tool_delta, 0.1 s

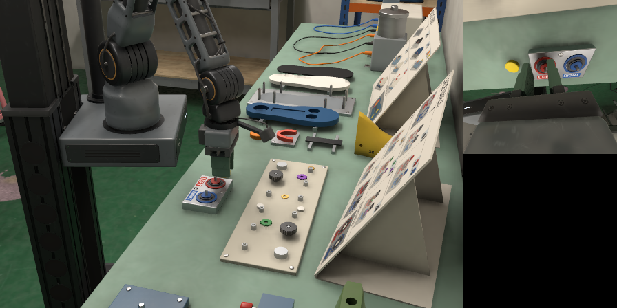R -22 562 1020, 1 100 -1, -20 0 -98, 26. Base. Camera 1469, 0 46 89, 100 1 0

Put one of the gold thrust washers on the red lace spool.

R535476493501499471497 B500500500
